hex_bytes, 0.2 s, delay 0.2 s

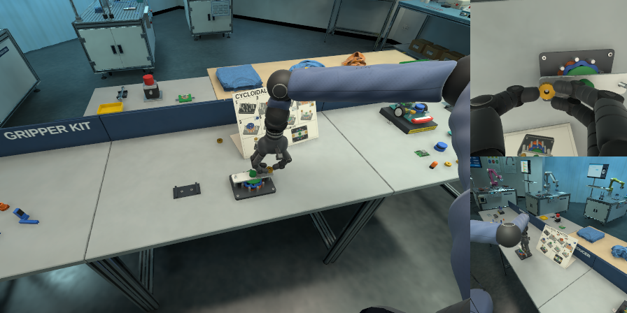R 133 673 615, 0 100 0, -99 0 -12, 19, tips 0 -26 159, 15 16 160, -15 15 161. Base. Head -13 44. Camera 753, 0 70 71, 100 0 0

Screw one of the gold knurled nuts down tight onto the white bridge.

7EF800800804803CB1F94800800800800800800800800800800800800800800
